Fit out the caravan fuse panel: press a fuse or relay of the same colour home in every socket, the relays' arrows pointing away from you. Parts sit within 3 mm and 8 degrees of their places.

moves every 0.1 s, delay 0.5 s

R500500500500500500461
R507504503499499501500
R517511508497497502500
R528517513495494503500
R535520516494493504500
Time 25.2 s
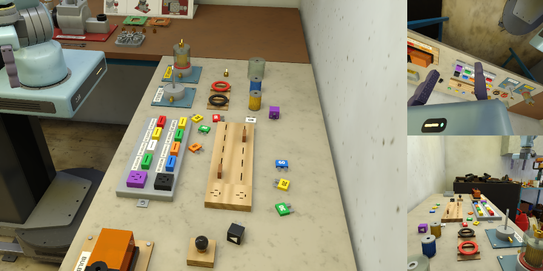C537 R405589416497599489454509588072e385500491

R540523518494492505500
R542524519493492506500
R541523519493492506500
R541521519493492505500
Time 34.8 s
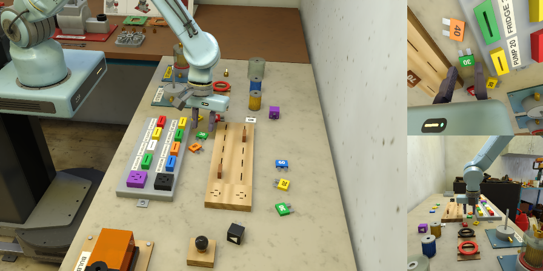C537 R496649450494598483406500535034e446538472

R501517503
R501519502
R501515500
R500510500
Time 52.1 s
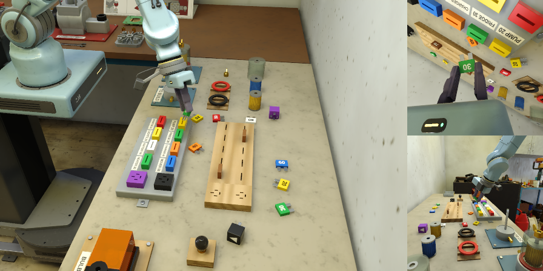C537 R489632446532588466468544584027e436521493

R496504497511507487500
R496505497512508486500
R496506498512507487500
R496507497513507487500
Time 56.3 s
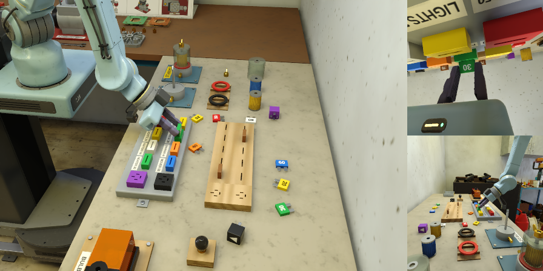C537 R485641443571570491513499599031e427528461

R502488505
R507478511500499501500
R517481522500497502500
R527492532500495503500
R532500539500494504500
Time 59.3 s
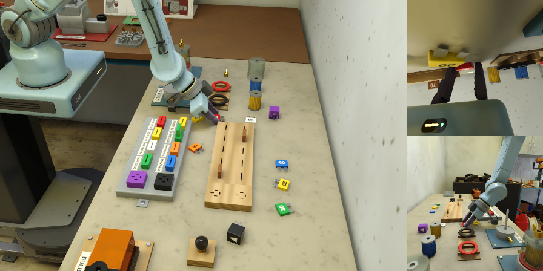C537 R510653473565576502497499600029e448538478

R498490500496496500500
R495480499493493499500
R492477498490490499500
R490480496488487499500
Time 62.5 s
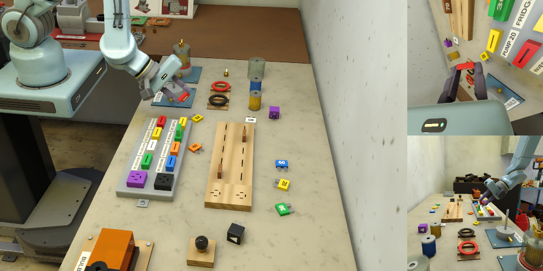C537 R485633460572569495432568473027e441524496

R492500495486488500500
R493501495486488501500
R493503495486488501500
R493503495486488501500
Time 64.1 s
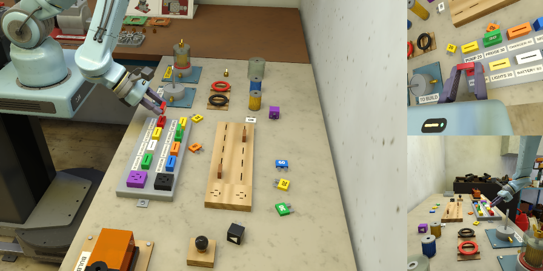C537 R472637452576565491483507402027e455538498

hold
R500501501500499500500
R500503502
R500504501
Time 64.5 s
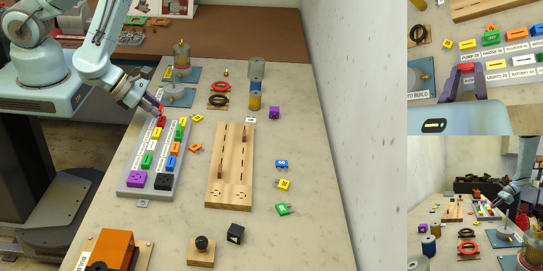C537 R472638451576564491487502401027e456540498

R500504501
R500507501
R499509500
R499506500
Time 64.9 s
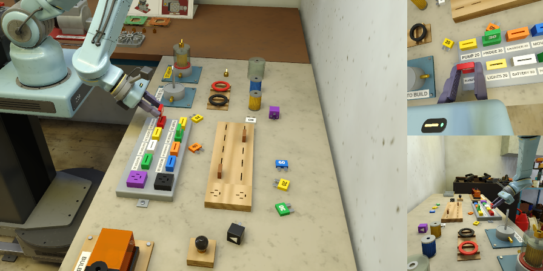C537 R472638452576564492488501401027e456540498

R500505501
hold
R500504501500499502500
hold
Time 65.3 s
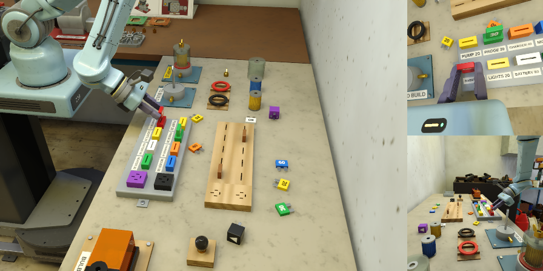C537 R472640452577564491488502401027e457542496

hold
R500509501
R501514501
R502516501
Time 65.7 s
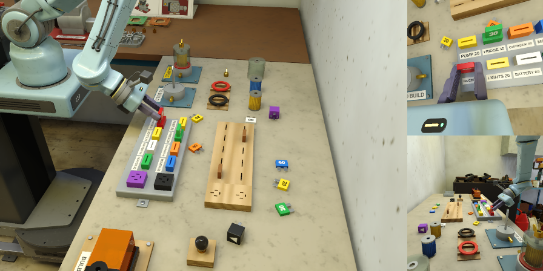C537 R472641452577563492488502401027e457542496

R502518501
R503518501
R502513501
R501507501
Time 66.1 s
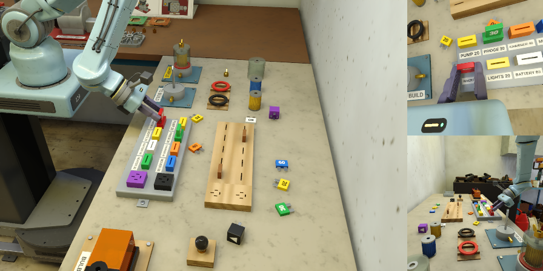C537 R471642452578563492488502401027e458543495

R500500501
R500499501
hold
hold
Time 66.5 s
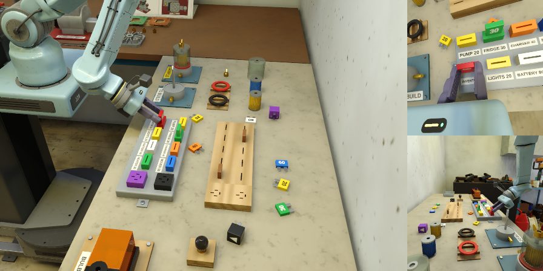C537 R472643452578562492488502401027e458545493

R499499499499500500511
R499499498
R499499498
hold
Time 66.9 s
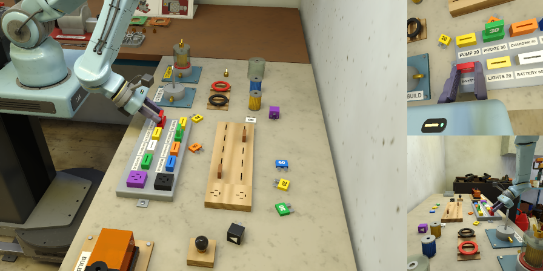C537 R472643452576564492488502401027e458544495

hold
hold
hold
R501488495
R503478489501501501500
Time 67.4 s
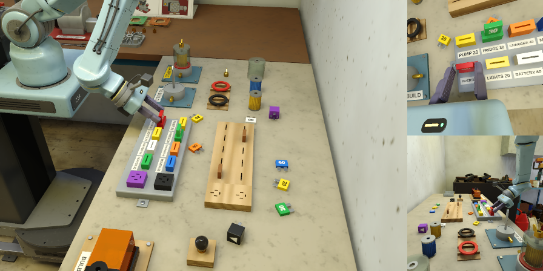C537 R471643451576564492488501401039e458544495

R509481475501502502500
R516492461501504503508
R519497454501505503500
R519497453501505503500e505513485
R519498453501505503500e506515484
R519500454501505502500e505516481
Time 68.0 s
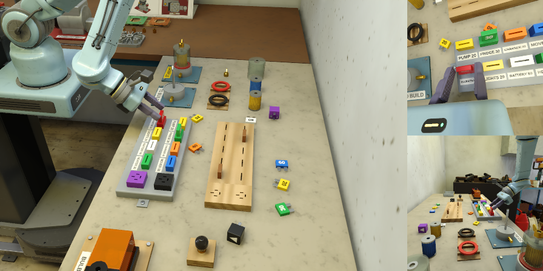C537 R472637447576565492487502401039e455539496

R519500454501505502500
R519500454500505503500
R519500454500505503500
R519500453501505502500
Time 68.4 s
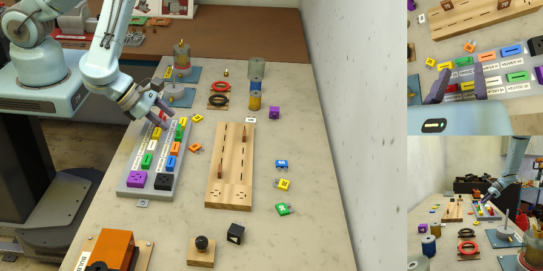C537 R481635428572569488480503402047e457544489

R519501454501505502500
R519502453500505502500
R519505455500505502500e501530473
R519508455500505502500
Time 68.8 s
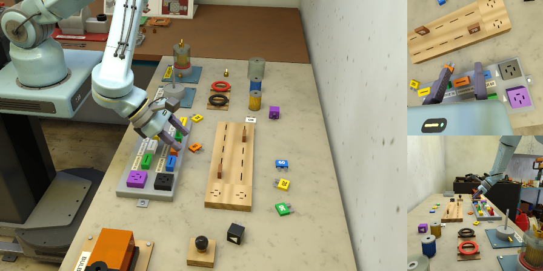C537 R490635408567572483473503404047e458551480

R519511456500505502500
R517512458500505502500
R514512465500504501500
R511510474500503500500
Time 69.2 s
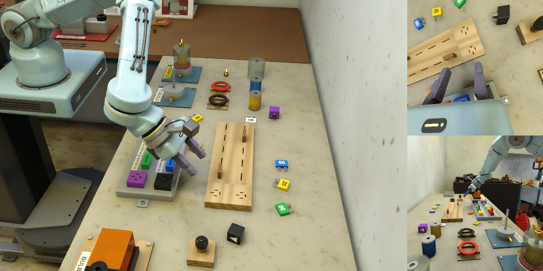C537 R499636387563575479466503406047e459562468

R505505487500502500500
R502502496
hold
hold
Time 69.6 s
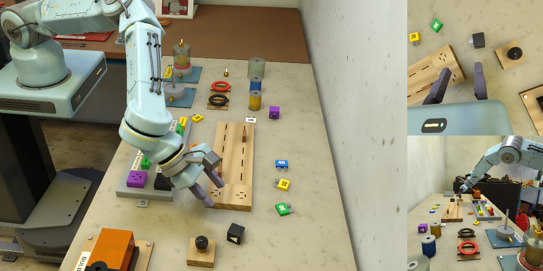C537 R506640371559577475459502409047e457573458

R500501500
hold
hold
hold
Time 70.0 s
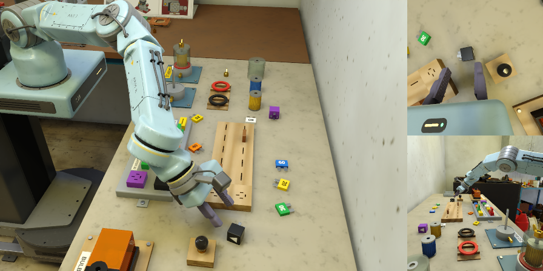C537 R509642364558577473456502410047e455580452

R506508498
R512517496
R514521495
R512518495500499500500
R509515496
R507513497
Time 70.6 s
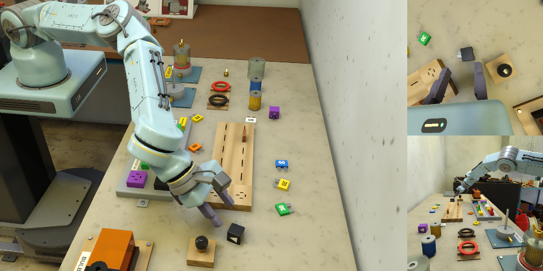C537 R510643364558577473456502410047e455582451

R504506498
hold
R500500500
R500500501500500500486
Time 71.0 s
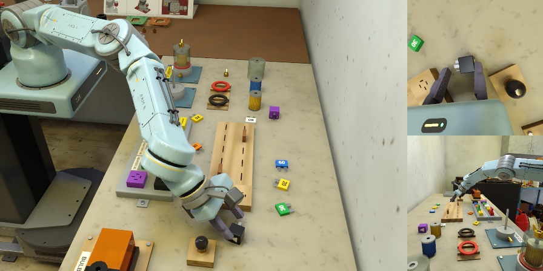C537 R515652362558577474457502410047e453591447

hold
hold
hold
R500500500500500500493
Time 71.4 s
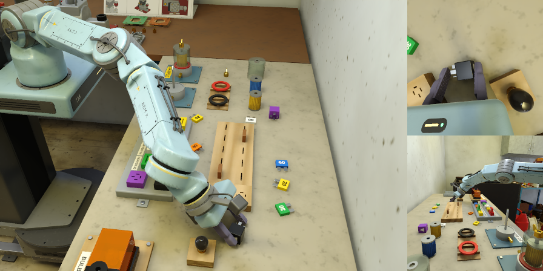C537 R516653361558577474457502410047e452594445

hold
hold
R498488504500503500500
R495475510501507501500
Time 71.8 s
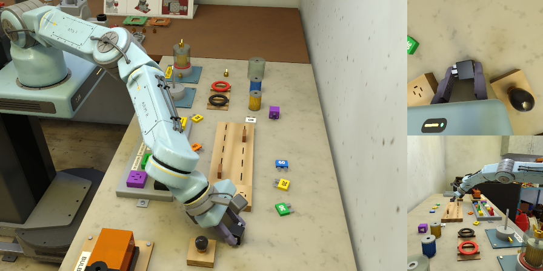C537 R516653361558577474457502410036e452593446

R492471517501512502500
R489478521502516503500
R489486523501517502500
R489492523501518501500
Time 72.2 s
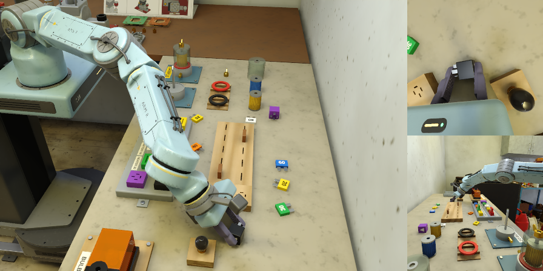C537 R515652362557577473455502410036e453592447

R488498524500518501500e519493541
R488501524499518501500e518498540
R489503524499517500500
R489504523499517500500
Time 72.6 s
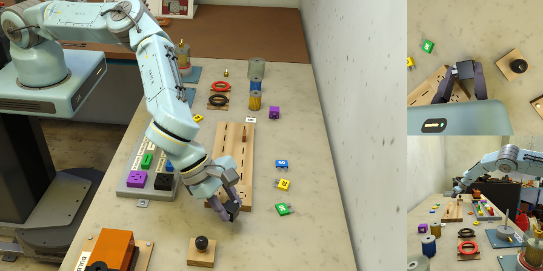C537 R511642370549579463438502422036e461578463

R490508522498516499500
R492512519498513499500
R495514512498509499500
R498514505499504500500
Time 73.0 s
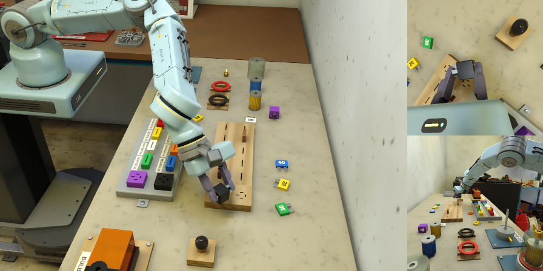C537 R506642381537580452419501441036e468576480

R499509502
hold
R500501500
hold
